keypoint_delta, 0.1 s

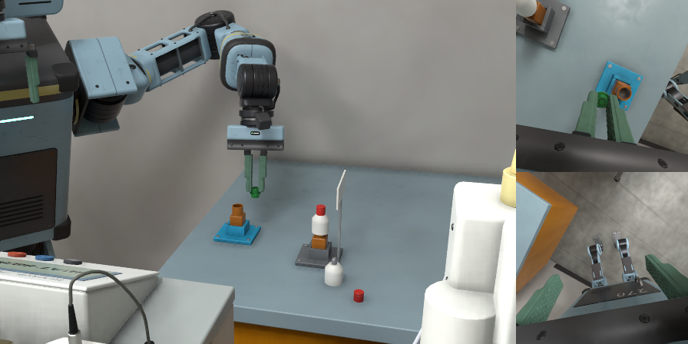R -415 225 969, 0 100 0, -84 0 -54, 110. L -8 455 1185, -2 97 -24, -100 0 8, 14. Base. Camera 561, 0 34 94, 100 1 0

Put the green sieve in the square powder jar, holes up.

R500500500 L475500493497500505487500499 B500500500
